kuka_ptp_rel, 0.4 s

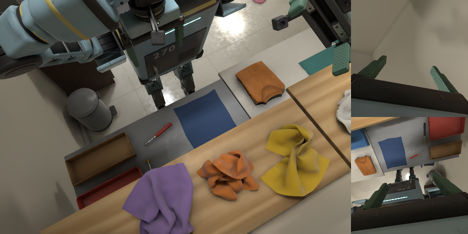R joints 159 33 -90 104 -37 106 -102, 269 -130 615, 0 0 -100, 0 -100 0, 110. L joints 137 46 -91 105 28 -8 -58, 503 55 772, 55 -79 28, 78 36 -52, 110. Torso joints 493. Base. Camera 610 -234 1045, -35 13 -93, 47 88 -6

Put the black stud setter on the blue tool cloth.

R: PTP_REL {A1 -0.36, A2 0.06, A3 -0.17, A4 0.17, A5 -0.13, A6 -0.20, A7 -0.09}
L: PTP_REL {A1 -0.29, A2 5.44, A3 2.43, A4 5.78, A5 19.51, A6 -22.95, A7 7.22}
SET_torso({t1 1.4})
